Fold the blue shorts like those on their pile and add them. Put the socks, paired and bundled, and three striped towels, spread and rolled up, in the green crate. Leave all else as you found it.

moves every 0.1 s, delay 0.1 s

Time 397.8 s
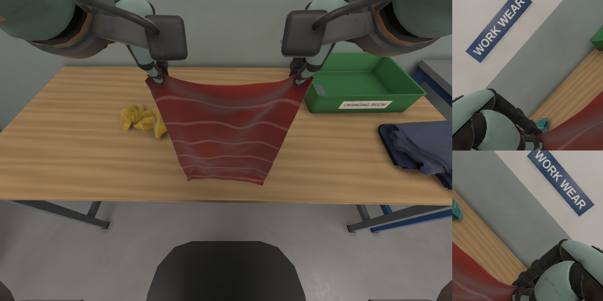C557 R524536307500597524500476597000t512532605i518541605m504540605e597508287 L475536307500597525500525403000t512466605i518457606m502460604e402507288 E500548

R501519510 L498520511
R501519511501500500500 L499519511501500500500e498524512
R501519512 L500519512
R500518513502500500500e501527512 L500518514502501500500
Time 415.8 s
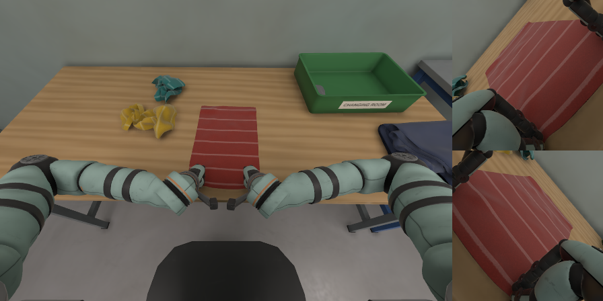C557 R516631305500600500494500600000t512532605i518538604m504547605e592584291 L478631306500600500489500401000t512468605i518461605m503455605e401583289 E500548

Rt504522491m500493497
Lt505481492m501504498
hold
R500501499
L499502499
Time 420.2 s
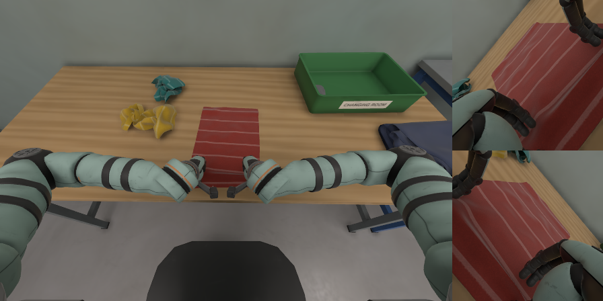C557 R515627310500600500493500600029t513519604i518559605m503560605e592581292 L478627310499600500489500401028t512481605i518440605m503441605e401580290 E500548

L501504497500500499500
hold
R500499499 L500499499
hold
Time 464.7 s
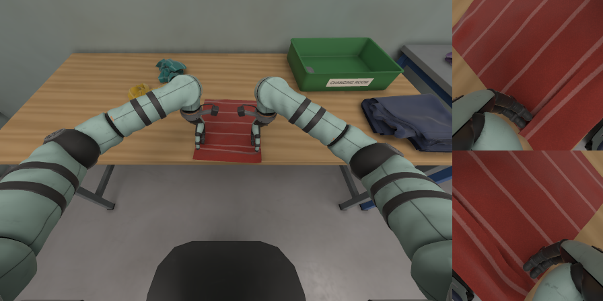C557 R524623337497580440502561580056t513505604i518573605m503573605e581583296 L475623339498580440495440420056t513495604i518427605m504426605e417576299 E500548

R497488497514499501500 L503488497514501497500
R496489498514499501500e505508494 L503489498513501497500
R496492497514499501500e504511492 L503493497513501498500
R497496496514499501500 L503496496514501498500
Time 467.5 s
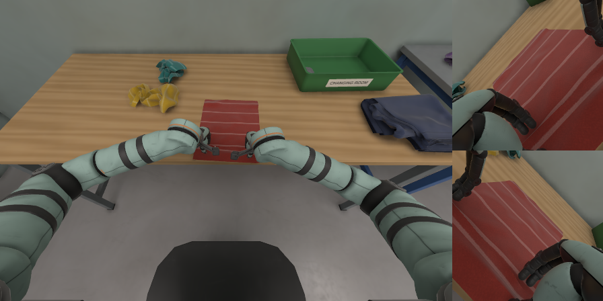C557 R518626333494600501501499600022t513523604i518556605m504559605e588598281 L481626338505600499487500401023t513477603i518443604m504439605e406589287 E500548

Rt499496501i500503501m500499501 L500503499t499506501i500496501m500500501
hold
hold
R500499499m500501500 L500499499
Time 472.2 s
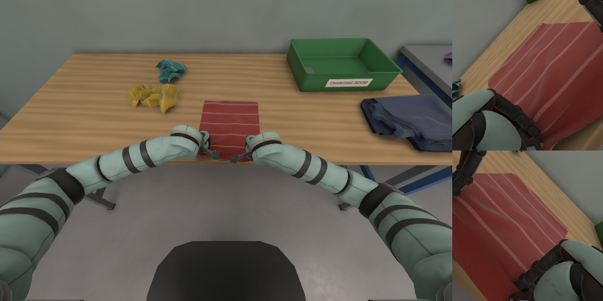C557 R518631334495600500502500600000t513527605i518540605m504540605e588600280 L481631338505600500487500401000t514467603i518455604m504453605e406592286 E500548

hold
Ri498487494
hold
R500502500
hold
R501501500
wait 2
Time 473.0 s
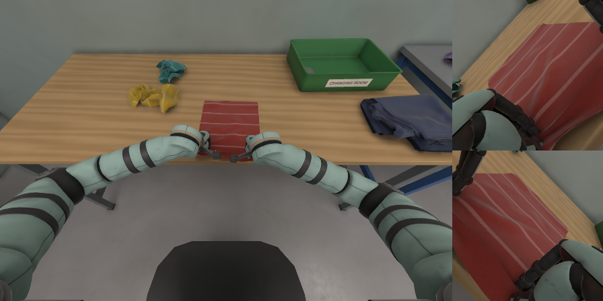C557 R518631334495600500501500600000t512528605i518540605m503540605e588600281 L481631338505600500487500401000t514467604i518455605m504453605e407592286 E500548

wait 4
R500499500499500501500 L500500500498500500500
R500497500497500501500 L500498500496501500500
R501494501494500501500 L500495501495501500500
R501491501492499501500 L500493502493500500500
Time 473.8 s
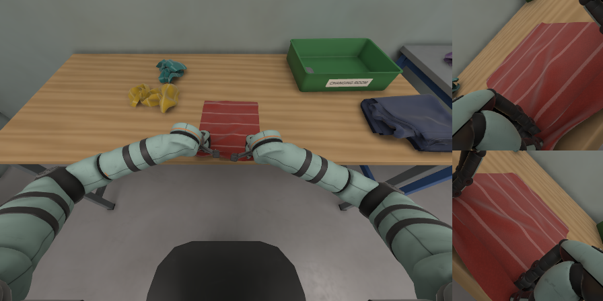C557 R518631334494600498501503600000t512528605i518540605m503540605e588599281 L481630338505600497487497401000t514467604i518455605m504454605e407591287 E500548

R500490501491499501500 L500491501490500500500t501484493
R500491502490500501500 L500491501489500500500i499512495
R501493503489499501500 L500493503488501501500
R501494504488499501500 L500494504488501501500
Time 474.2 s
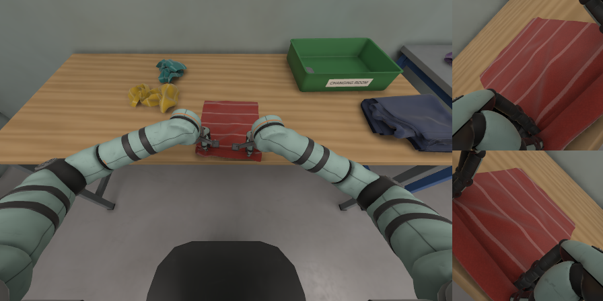C557 R518627334493598484501516599000t512528605i518540605m503540605e587596284 L481628339505598483486484402000t514466603i518455605m504456604e408587290 E500548

R501495505487499501500 L500494504488501501500
R500495505488499501500 L500495504488501501500
R500495504488499501500 L500495504488501501500
R501496505488499501500 L500496504488501501500
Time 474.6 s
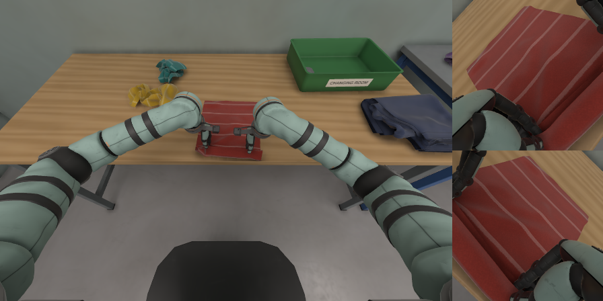C557 R519626336492593465499535594000t512528605i518540605m503540605e584592289 L481626340503594465485466407000t514466603i519455605m504456604e412582295 E500548

R501497506488499501500 L500498504488501501500
R501499505488499501500 L500499504488501501500
R501500505488499501500 L500499504488501501500
R500499506488499501500 L500499505488501501500
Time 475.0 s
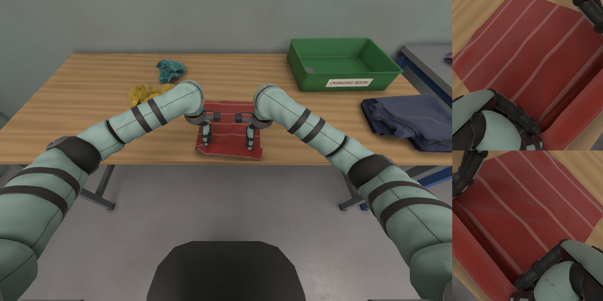C557 R519625338491585448497552585000t512528605i518540605m503540605e581588293 L481625342501585448484448416000t514466603i519455605m504456604e418579299 E500548

R500499506488499501500 L500500506488501501500
R501500506489499500500 L501501505489501501500
R501501504491499500500 L500500504491501501500
R501500502494499501500 L500500502494501501500
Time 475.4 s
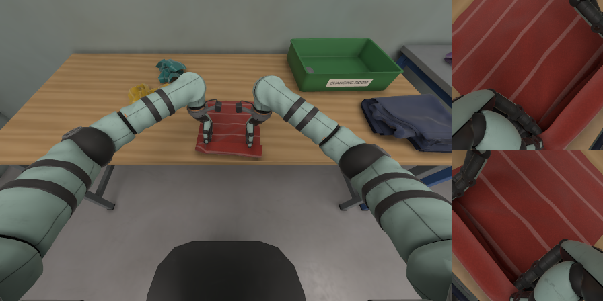C557 R519625340491574433494567574000t512528605i518540605m503540605e575584297 L481625344499574432484433427000t514466603i519455605m504456604e426576302 E500548

R500499500 L500499500
R500498499500500500500 L500498499500500500500
L499498498
hold
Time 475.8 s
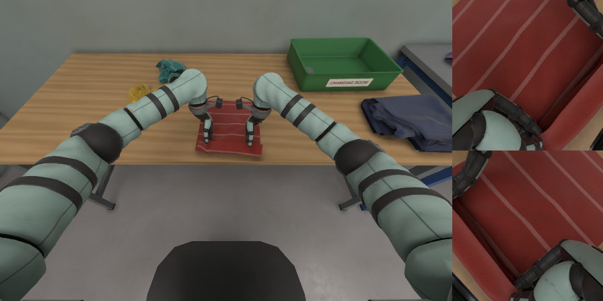C557 R519625341491570429493571570000t512528605i518540605m503540605e573583298 L481625345498570428484429431000t514466603i519455605m504456604e430575303 E500548

L499499499
hold
R501498501499500500500 L500498500499500500500
R501498502 L500498501
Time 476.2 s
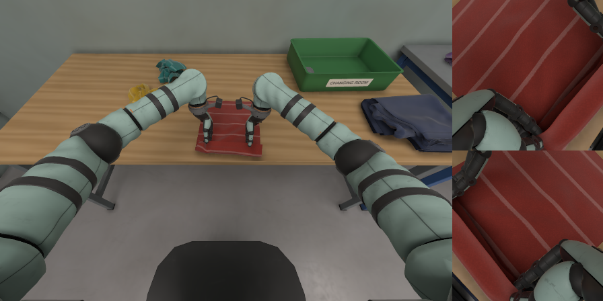C557 R519625341491569429493571570000t512528605i518540605m503540605e573583298 L481625345498570428484429432000t514466603i519455605m504456604e430575303 E500548

R500498504498500499500 L500497503498500500500
R500498505497499499500 L500497505497500500500
R501498505497499500500 L500498505497500501500
R501498505497500500500 L500498504497500501500
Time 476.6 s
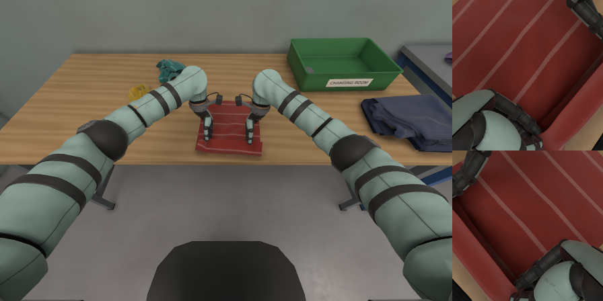C557 R519625344492567426493574567000t512528605i518540605m503540605e570581300 L481625347498567425484426435000t514466603i519455605m504456604e433573304 E500548

R501499505497500500500 L501498504497500500500
R500499505497500500500 L500499505497501500500
R500501505497499500500 L500501504497501501500
R501502504498499500500 L500502503498500501500
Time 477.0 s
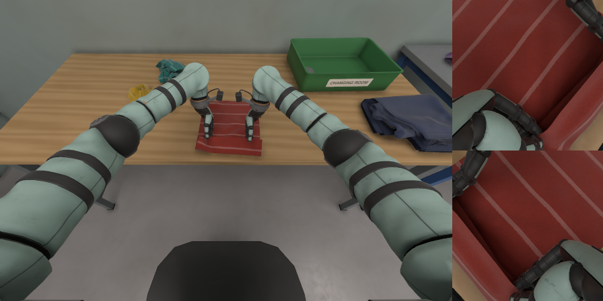C557 R519625346492562422493577563000t512528605i518540605m503540605e565578302 L482625349497562422484423439000t514466603i519455605m504456604e441571305 E500548

R501503503498500500500 L500503504498500500500
R500503502498500499500 L500503501498501501500
R501502500
R500501499499500500500 L498499496
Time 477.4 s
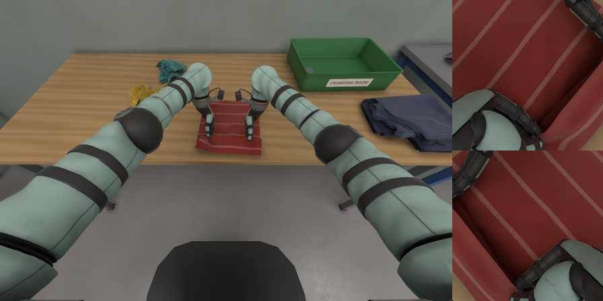C557 R520627348493559420493580560000t512529605i518540605m503540605e559576303 L482627351496559419484420442000t514466603i519455605m504456604e455566305 E500548

hold
Ri498486493
hold
hold
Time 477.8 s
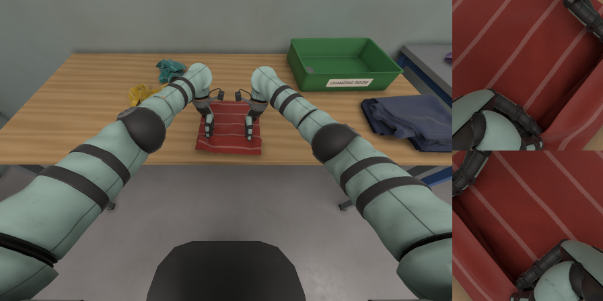C557 R519628349493559419493580559000t512529605i518540605m503541605e557575303 L482627351496559420484420442000t514466603i519455605m504456604e457565305 E500548

Rt503522491
hold
hold
R501498497
hold
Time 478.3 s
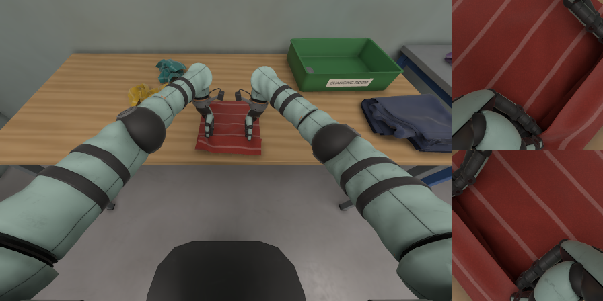C557 R519628349493559419493580559000t512529605i518541605m503541605e557575303 L482627351496560420485420442000t514466603i519455605m504456604e457565305 E500548

Ri498486493
hold
hold
R500498497501500500500 L499498495e487507501
R500498496503500500500 L499498494502499499500e471515501
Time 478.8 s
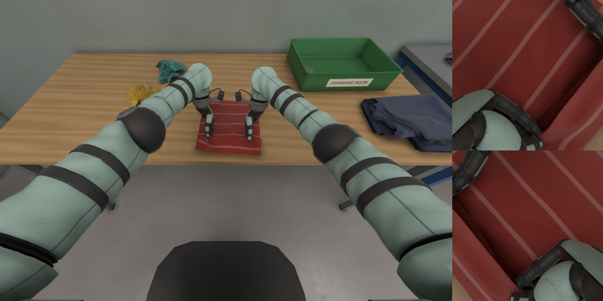C557 R520628348493559420493580559000t513529605i519541605m503541605e558576303 L482627351496560420485420442000t514466603i519455605m504456604e457565305 E500548

R500498495504500500500 L498498493504499499500e468517499
R500497493504500500500m501493496 L498497492504499499500e474513498
R500497493504501500500 L498497491504499499500
R500497493504501501500 L499498492504499499500
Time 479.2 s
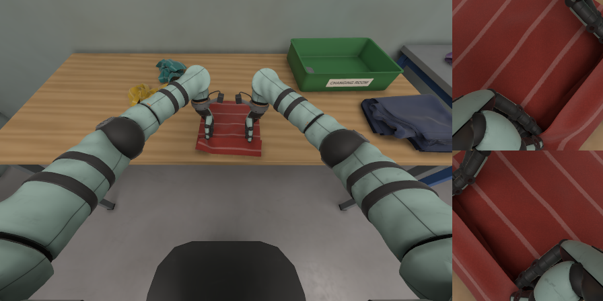C557 R520628347493564423493576564000t513529605i519541605m502540605e563578302 L482627349497564423485424437000t514466603i519455605m504456604e443572305 E500548

R500498494504500501500m502493497 L499498494504500499500
R500498494504500500500 L499498494503500499500
R500498495503501500500 L499498494503499499500
R500498496502500500500 L499498496
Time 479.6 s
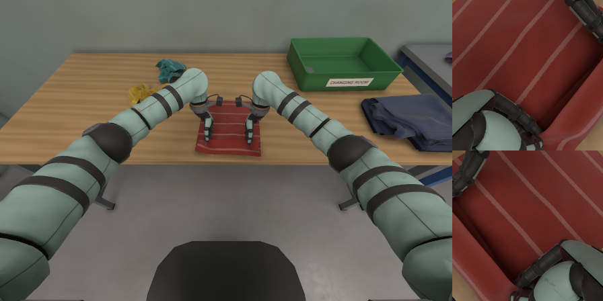C557 R519627345492569428494572569000t513530605i519541605m502539605e568581300 L481627347498568427484428433000t514466603i519455605m504456604e435575303 E500548

R500498498501500500500
L500499498500500500500
hold
hold
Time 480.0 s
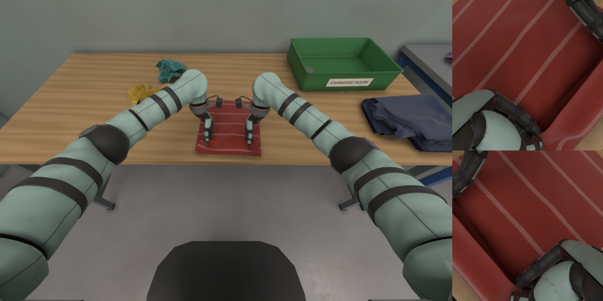C557 R519628344492569429494571570000t513530605i519541605m502539605e570582299 L481627347499569428484429432000t514466603i519455605m504456604e433576303 E500548

hold
hold
L499498498
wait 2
R501497498t502521492m502495497 L499496498
R501495496t501514495i498494497m501500499 L498495497t501491497i498505498m500498500
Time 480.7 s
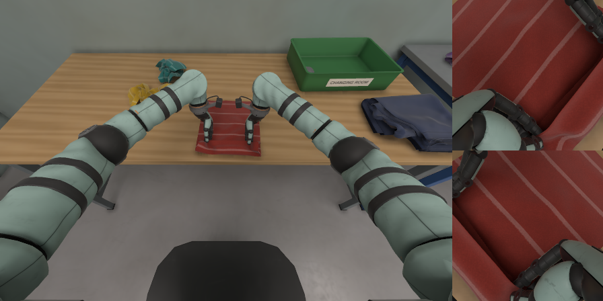C557 R519627344492569428494571570000t513530605i519541605m502539605e570582300 L481627347499569428484429432000t514466603i519455605m504456604e433576303 E500548

R501495495t500500498i499508500m501512500 L498496496t500505500i499494500m499490501
R500495496t499490500i500517501m500518500 L499496496t499514501i499486500m499485501
R500495496t499487500i500519500m501516500 L499495496t499517501i499486500m500485501
R500495496i500514500m501513500 L499495496t499513501m500492501
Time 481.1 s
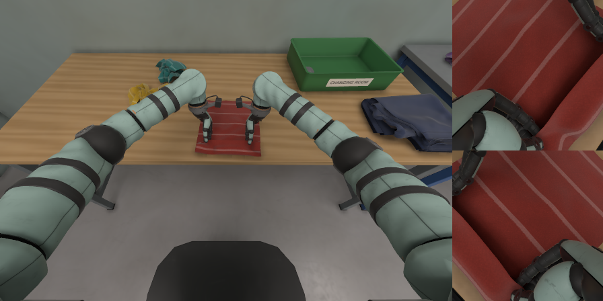C557 R520626343492569429494571570005t513530604i518547605m503548605e571582299 L481626346499569428484429432007t513469603i518451605m503448604e431576303 E500548

R500495495t500495500i499506499m500506500 L499496496t500506500
R501495495i500501500 L500496496i500499500
R501495496i500499500 L500495496
R500496496 L499496497
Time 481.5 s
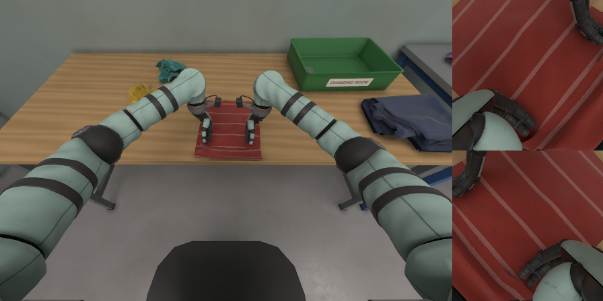C557 R520625342492570429494571570029t513519604i518560605m503560605e573581299 L481625344499569428484429432028t513481604i517440605m503440605e430576303 E500548

R500497497 L499497498
hold
hold
hold
R499498501502500500500 L501498501502500500500
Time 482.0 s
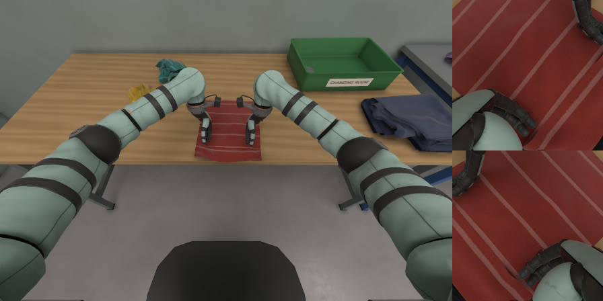C557 R520624341492569429494571570028t513519604i518560605m503560605e573581299 L480624344499569428484429432029t513481604i518440605m503440605e429575303 E500548

R499498505504500500500 L502497504504500500500
R499498507507501499500 L503497507507500500500
R499497507510501498500e498504498 L502496507510499500500
R499494504513501498500e503506495 L501493504513499500500
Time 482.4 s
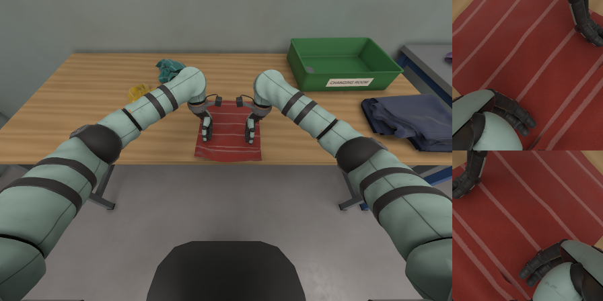C557 R519624344492574433495567574028t513519604i518560605m503560605e573581299 L481624346499573432484433428029t513481604i518440605m503440605e429575303 E500548

R499491500515501499500e509506494 L500491500515500500500
R500488498515500499500 L500489497515500500500
R500486497515500498500 L500486497515499499500
R500486497515500498500 L500485497515499499500
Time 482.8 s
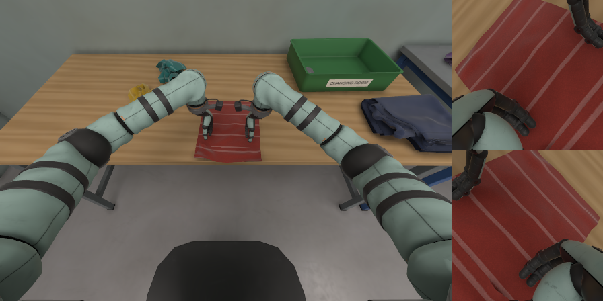C557 R519622346493586450497550587028t513519604i518560605m503560605e577584297 L482622348499586449485450415029t513481604i518440605m503440605e422576301 E500548

R500486498515500498500 L500486497515500499500
R500486496514500499500 L500488497515500499500
R500487495515500499500 L499488495515500500500
R499488493515500498500 L499488493515500500500
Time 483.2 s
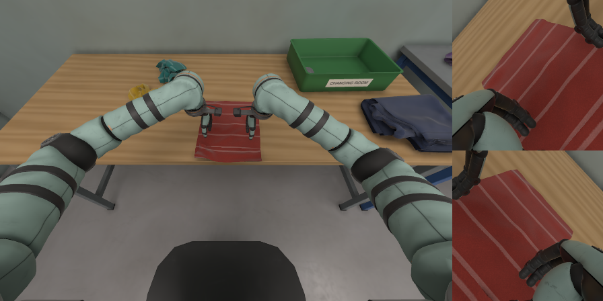C557 R519617346495595469498531595028t513519604i518560605m503560605e582585294 L482617348501595468485469406029t513481604i518440605m503440605e415577298 E500548

R499489492515500498500 L499488492515500499500
R499489490515500499500 L500488490515500499500
R499489489515500499500 L500489489514500499500
R500489489514500499500 L499490489514501499500
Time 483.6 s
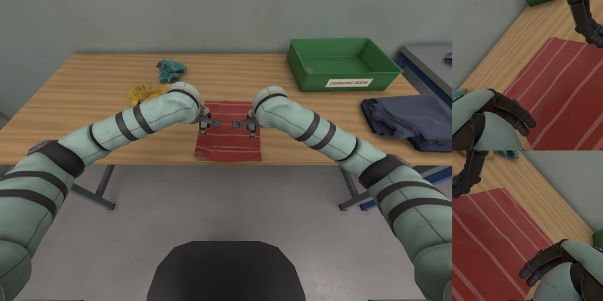C557 R519612343497600495498505600028t513519604i518560605m503560605e586587292 L481612346502600495485495401029t513481604i518440605m503440605e409579295 E500548

R500490489513500499500 L499491489513501500500
R499492490510500499500 L500492490511500500500
R499494493507500499500 L500494493507500499500
L500496496503500500500
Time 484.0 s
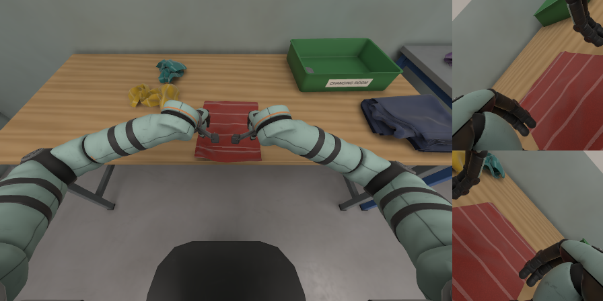C557 R519608340499599514498486599028t513519604i518560605m503560605e589589289 L481608342503599514484515402029t513481604i518440605m503440605e406582292 E500548

R500498498
hold
hold
hold
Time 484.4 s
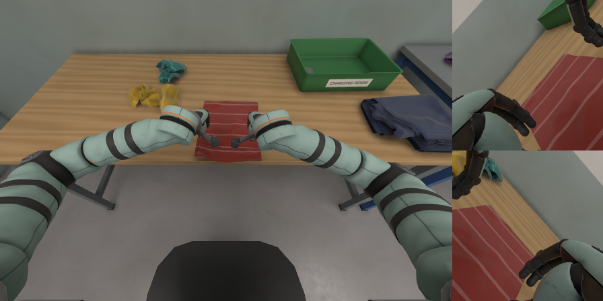C557 R519607339499599517498483599028t513519604i518560605m503560605e589590288 L481607342503599517484517403029t513481604i518440605m503440605e405582291 E500548

hold
R500502497504500500500t500499500i500501500m500501500 L500502497504499499500i500499500m500499500
R499505495508500500500 L501505494508499499500
R498509492511500500500 L501508490511499499500
R498511490513499500500 L502511489513498499500
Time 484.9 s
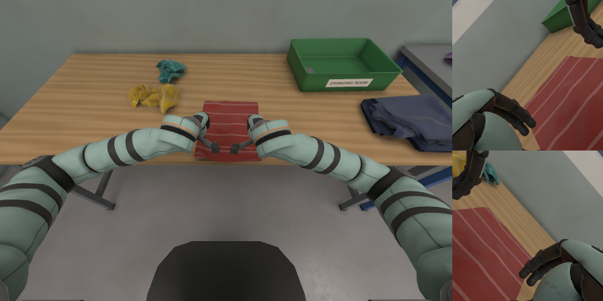C557 R519609338499597525498475597030t513518604i518560605m503561605e589591287 L481609341504597525486525404029t513481604i518439605m503440605e405585290 E500548

R498512490514499500500 L502512489514498498500
R498512490515499500500 L502513489514498498500
R498513490515499500500 L501513489515498498500
R499514491515500501500e505506491 L501513489515499498500
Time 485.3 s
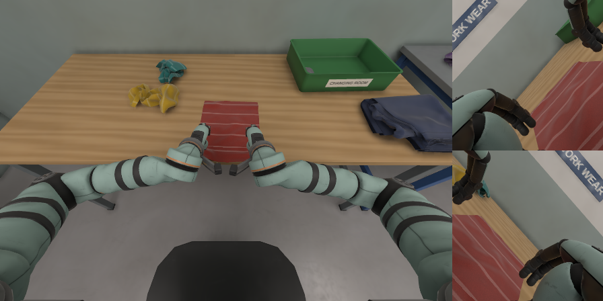C557 R518615335499589545497455589030t513518604i518561605m503561605e592596281 L482615337505589544490545411030t513481604i518439605m503439605e404593283 E500548

R499514491515500501500 L501514490515499498500
R500514492514499500500 L501514491514498498500
R500514492513499500500 L500514492513499499500
R500514492512500500500 L500514492512500499500e501507493
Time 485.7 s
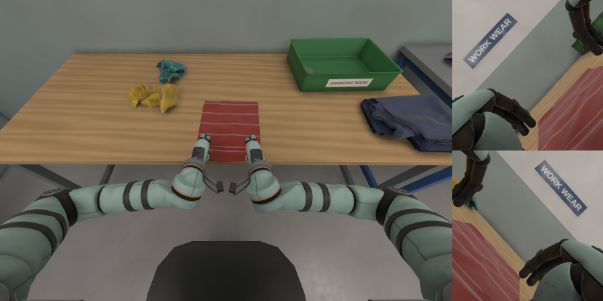C557 R517621332498577564497436577030t513518604i518561605m503561605e594599277 L482621333506578563493563423030t513481604i518439605m503439605e404599276 E500548

R500514492511500501500 L500514492511500499500e502507494
R500514492511500501500 L500514492511500499500e503508493
R500514493511500501500 L500514493512500499500
R500515494510500500500 L500515495511500499500
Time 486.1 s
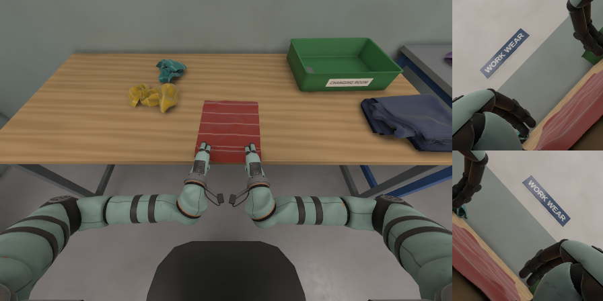C557 R517627329497565576497424565030t513518604i518561605m503561605e593603273 L483627331507565575494576435030t513481604i518439605m503439605e404603273 E500548

R500516496507500500500 L500516496507500499500t500503501
R500517500504500500500t500492502e495504499 L500517499503500500500t500509502
R501513502 L500516502501500500500t500516504
R501507502t500498500 L500514504t501524506
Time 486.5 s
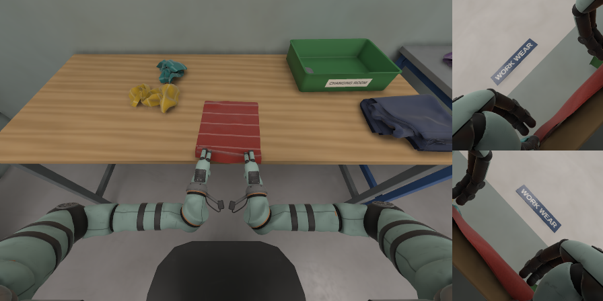C556 R517634329497557582497418557030t513518604i518561605m503561605e590606272 L483632330508557582495582443011t513463599i518439605m503439605e406606271 E500548

R500504501500500500500 L500511505t501531507
Rt500501500 Lt501538508
Lt501543507
Lt502548506
